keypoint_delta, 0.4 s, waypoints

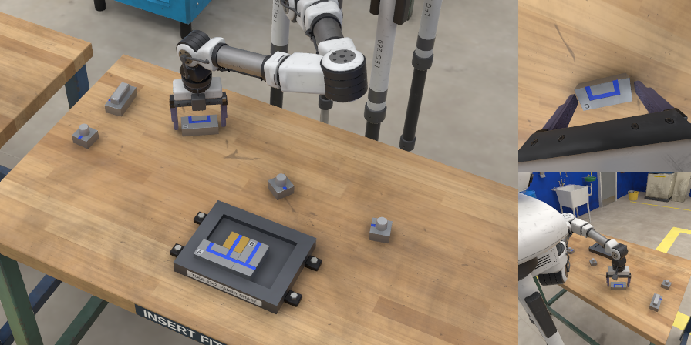R -128 1427 1504, 1 100 0, 99 -1 10, 102. Base. Camera 1452, 1 73 68, 100 -1 0

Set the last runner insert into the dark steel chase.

R500496498527500502473500498 B500500500
